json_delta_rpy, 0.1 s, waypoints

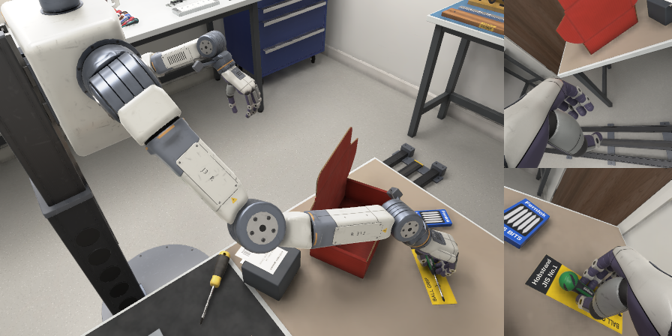R 559 -627 19, 5 -4 -100, 81 -58 7, 14, tips 15 31 124, 21 59 126, 4 60 125, -12 55 122, -27 59 110. L 448 32 176, -7 -3 -100, -43 91 0, 36, tips 15 -21 124, 21 -72 125, 4 -72 125, -12 -73 122, -27 -75 109. Base. Camera -66 -846 864, 38 63 -68, 82 -57 -7

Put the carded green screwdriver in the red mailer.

{"right": {"position": {"x": -0.1, "y": 0.2, "z": 3.6}, "grip": 0.00, "thumb": {"thumb_x": 2.0, "thumb_y": 22.0, "thumb_z": -6.5}, "index": {"index_x": -1.0, "index_y": -11.3, "index_z": -3.4}, "middle": {"middle_x": 0.0, "middle_y": -3.0, "middle_z": -2.0}, "ring": {"ring_x": -0.1, "ring_y": -4.0, "ring_z": -1.8}, "little": {"little_x": 0.3, "little_y": -3.7, "little_z": -0.2}}, "left": {"position": {"x": -0.7, "y": 0.0, "z": 0.7}, "rotation": {"roll": 0.1, "pitch": -0.1, "yaw": 0.6}, "thumb": {"thumb_x": 0.0, "thumb_y": 0.4, "thumb_z": -0.2}, "index": {"index_x": 0.0, "index_y": -0.2, "index_z": 0.0}, "middle": {"middle_x": 0.0, "middle_y": -0.2, "middle_z": 0.1}, "ring": {"ring_x": 0.0, "ring_y": -0.8, "ring_z": 0.0}, "little": {"little_x": 0.1, "little_y": 0.2, "little_z": 0.2}}}
